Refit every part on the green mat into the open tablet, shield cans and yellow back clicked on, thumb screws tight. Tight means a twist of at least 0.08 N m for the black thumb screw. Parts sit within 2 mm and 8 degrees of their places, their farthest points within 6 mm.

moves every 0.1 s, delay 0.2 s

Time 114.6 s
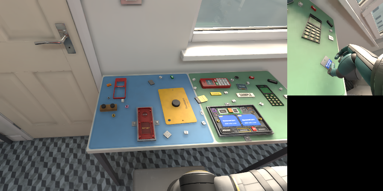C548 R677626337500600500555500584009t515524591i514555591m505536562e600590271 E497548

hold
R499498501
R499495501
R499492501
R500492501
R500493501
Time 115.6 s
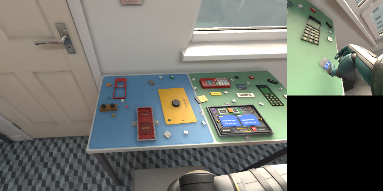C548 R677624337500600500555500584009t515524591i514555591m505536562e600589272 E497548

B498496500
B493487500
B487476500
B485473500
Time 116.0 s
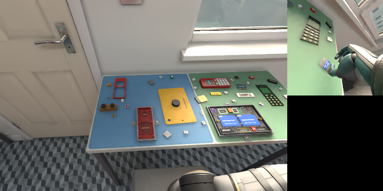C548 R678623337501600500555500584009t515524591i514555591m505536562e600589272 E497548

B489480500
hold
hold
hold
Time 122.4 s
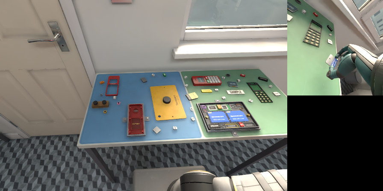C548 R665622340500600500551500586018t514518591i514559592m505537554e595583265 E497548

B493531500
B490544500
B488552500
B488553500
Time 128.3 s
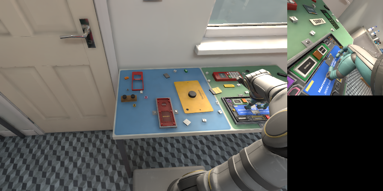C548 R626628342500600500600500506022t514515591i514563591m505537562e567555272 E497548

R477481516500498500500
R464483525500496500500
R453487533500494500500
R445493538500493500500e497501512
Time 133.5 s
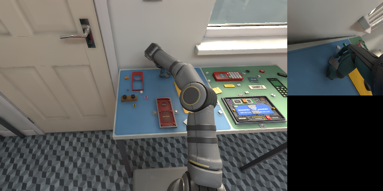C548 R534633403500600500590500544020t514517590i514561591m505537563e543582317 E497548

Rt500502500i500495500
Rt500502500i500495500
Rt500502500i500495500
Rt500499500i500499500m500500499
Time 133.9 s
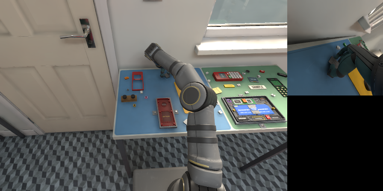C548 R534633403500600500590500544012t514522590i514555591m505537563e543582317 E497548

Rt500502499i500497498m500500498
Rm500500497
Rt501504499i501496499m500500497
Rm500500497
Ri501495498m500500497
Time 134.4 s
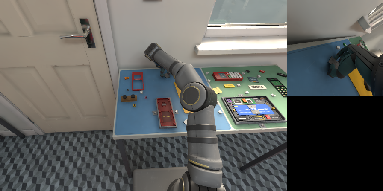C548 R534632403500600500590500544011t514522591i515554592m505537561e543582317 E497548

hold
Rm500500497
hold
R501497500
R502492499
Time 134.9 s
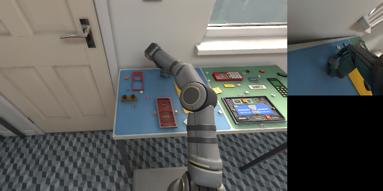C548 R534632403500600500590500544011t514522591i515554592m505537556e543582317 E497548

R507483496500497500500
R514476492500494501500
R528473483500488501500
R541476475500483501500
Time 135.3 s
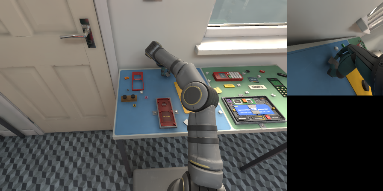C548 R536629402500600500589500545011t515522591i515554592m505537555e544581316 E497548

R552481467500478500500e548458448
R557488463500475500500
R560494460499474500500
R561498460499474500500
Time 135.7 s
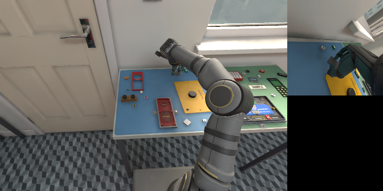C548 R549622394499600500578500562011t515522591i515554592m505537555e556569305 E497548

R561500460499474500500e526481440
R562500460500474500500e528491444
R562500461500474500500e534501447
R563500461500474500500e540513449
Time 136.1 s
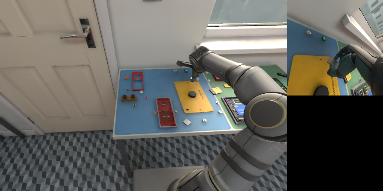C548 R569621381499600500555501583011t515522591i515554592m505537555e567559284 E497548

R563500461500474500500e546524451
R563500460500474500500e548535453
R561501461500475500500e545542458
R558504463500476500500
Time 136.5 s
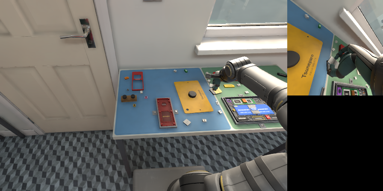C548 R589621369499600500528500596011t515522591i515554592m505537555e580561267 E497548

R549509469500479500500
R538514476500483500500
R524516485500489499500
R513514493
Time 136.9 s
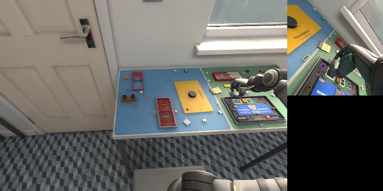C548 R608623357499600500501500600011t515522591i515554592m505537555e593575255 E497548

R505509498t499504498m500501499
R501505500499499500500
hold
hold
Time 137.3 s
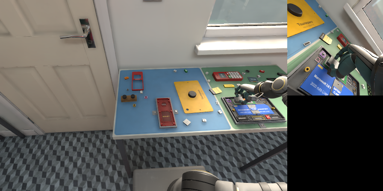C548 R613627354500600500494500600011t515522591i515554592m505537555e597581252 E497548

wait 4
R499500501
hold
hold
R499501501
R499502500500501499500
R499504500
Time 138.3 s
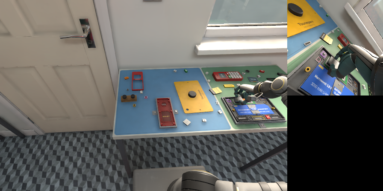C548 R612627354499600500494500600011t514522591i515554592m505538554e597582253 E497548

R499504500
R500504501
R500503501
hold
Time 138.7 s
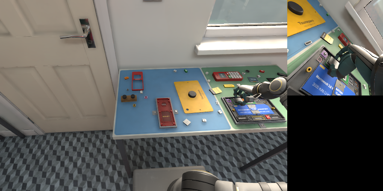C548 R612628354500600500495500600011t514522591i515554592m505538554e597581253 E497548

hold
R500501500
hold
hold
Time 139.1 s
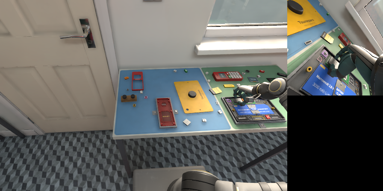C548 R612629354500600500495500600011t514522591i515554592m505538554e597581253 E497548

hold
R500500501t500503498i500497499
R500499501t500501500i500499500
R500498501t500499500i500501500
Rt500498500
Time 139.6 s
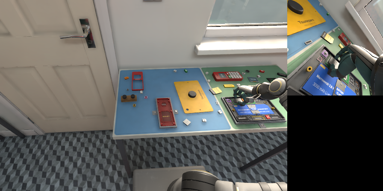C548 R612629354500600500495500600011t514522591i515554592m505538554e597581252 E497548

R499498501t500497500i500502500
R500498500t500498500i500504500m500499504
R501498500m500499506
R502498499501500500500t500501500m500499506
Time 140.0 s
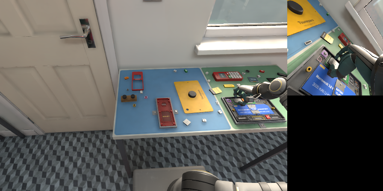C548 R612629354500600500495500600014t514520591i515555592m505538554e597581253 E497548

R502498500m500500504
R501499500i499500500
Rm500500502
Rm500500501
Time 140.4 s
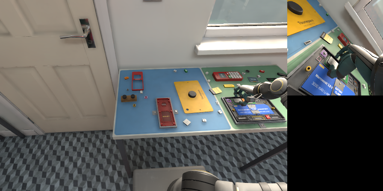C548 R612628354500600500495500600015t514520591i515559592m505536561e597581252 E497548

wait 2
R500499500499500500500t501505500i501495500
hold
Ri501495500
Rt500502499i500497500
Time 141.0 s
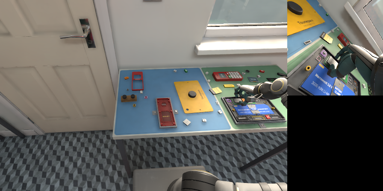C548 R613628354500600500495500600011t514523591i514556592m505536562e597581252 E497548

R500501501
R500502501t500499500
R500503501t500502499i501495498m500500499
R500504500t500500501i500499500m500500501
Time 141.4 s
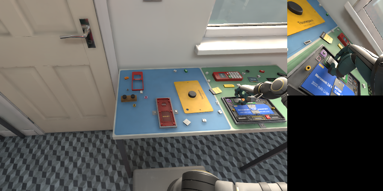C548 R613628354500600500495500600006t515526590i515553592m505536562e597581252 E497548

R500506500t500502499i500497499m500501500
R500507500t500501500i500502500m500500501
R500508501i500502501
R500510500t500500501
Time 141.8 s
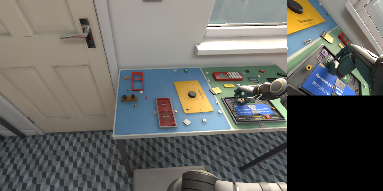C548 R613629354500600500495500600004t515527590i515550591m505537562e597581252 E497548

R500511501t500499501i499503502
R500512501
Rt500499502i499503503
R500510501i499504504
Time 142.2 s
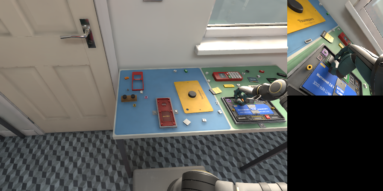C548 R613630354500600501495499600004t515527589i515550590m505536563e597582253 E497548

R500506500t500501501i499501502m500500499
R500501500t500504500i500498500m500500498e501502500
R500497500t501506499i501496499m500500497e501502500
R500493501m500500497
R500492500i500498500m500500497
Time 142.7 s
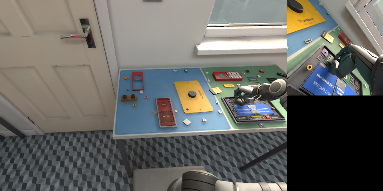C548 R613630354500600500495500600002t514529589i515550590m505536561e597582253 E497548

Rt500495502i499505502m500500502
Ri499505503
Rt499495502i499504502
R500500501m500500502
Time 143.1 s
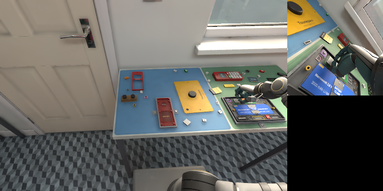C548 R613627354500600500495500600000t515530589i515549590m505536560e597582252 E497548

Rm500500501
hold
R499498500t500497500i500503500
R497492500500499500500t500496500i500504500
R492487501500497500500
R479483502500492500500
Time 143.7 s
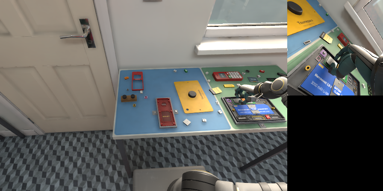C548 R613627354500600500495500600006t514526590i515553592m505536562e597582252 E497548

R463484504500486500500
R444488505500478500500
R431493506500473500500e503504508
R423497506500470500500e505507513
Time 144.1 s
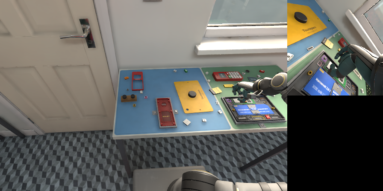C548 R607623354500600500487500599011t514523590i515556592m505536562e596580252 E497548

R421499507500469500500
R421500506500468501500
R420500507499468501500
R420500506499469501500
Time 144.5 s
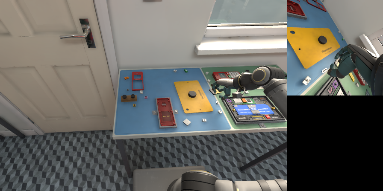C548 R583621356501600500456500590011t514523590i515556592m505536562e597581256 E497548

R420500506500469501500e498505542
R421500506500469501500e495507547
R421500506500469501500e491507552
R420500507500469500500e484506556
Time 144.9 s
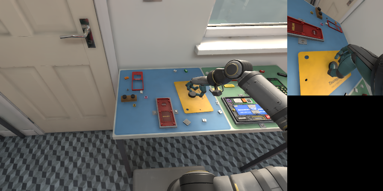C548 R556621358501600500427501568011t514523590i515556592m505536562e597582267 E497548

R421501506500469500500
R423502506500470500500
R428503505500472501500
R438506505500476501500
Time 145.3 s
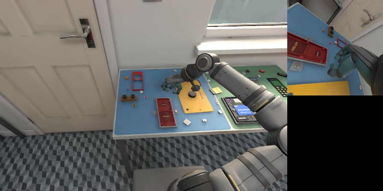C548 R529621360501600500407501537011t514523590i515556592m505536562e593584286 E497548

R452510503500481501500
R470513502501488500500
R485512501501494500500
R495508501
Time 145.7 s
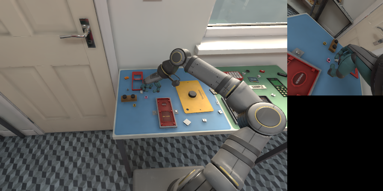C548 R508623361500600499400500508011t514523590i515556592m505536562e582586302 E497548

hold
hold
hold
hold
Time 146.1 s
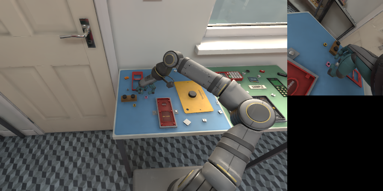C548 R504626361501600500400501503011t514523590i515556592m505536562e580588304 E497548

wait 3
R501500499
R501502498
R501504498
R500505498
R500505498
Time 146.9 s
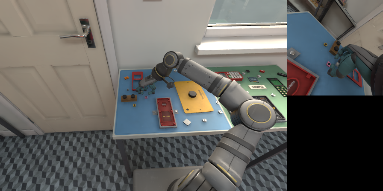C548 R504626361500600500400500503011t514523590i515556592m505536562e580588304 E497548

R500505498499499501500
R501506499e503507501
R500506499e503506501
R500506499500500500500e502505501
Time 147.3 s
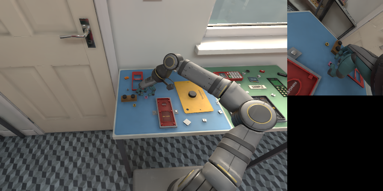C548 R504628360500600500400500503011t514523590i515556592m505536562e581588304 E497548

R500506499
R500506500
R500505500
R500504500
